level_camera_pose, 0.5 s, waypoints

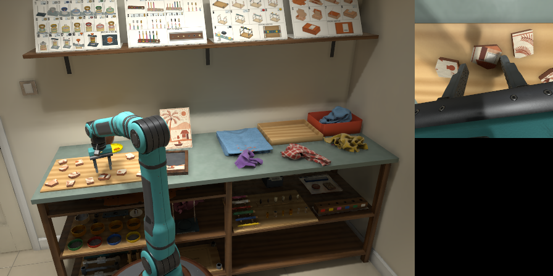R -557 838 1479, 1 100 0, -92 1 -39, 57. Base. Camera 905, -1 42 91, 100 3 0
R361709620501600500408501461057 B500500500

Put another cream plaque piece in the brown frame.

R344712610500600500411500455057
